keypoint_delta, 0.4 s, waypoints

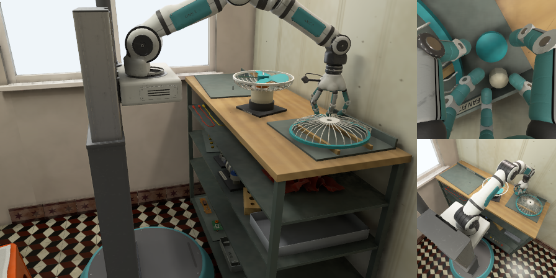R 458 414 1228, 0 100 0, 95 0 30, 71, tips 0 -45 147, 54 -18 147, 25 34 147, -25 34 147, -10 -3 147. Base. Camera 1359, 0 40 92, 100 0 0

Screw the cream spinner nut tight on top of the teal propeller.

R500517500496500498504500501t500500500i500500500m500500500r500500500l500500500 B500500500
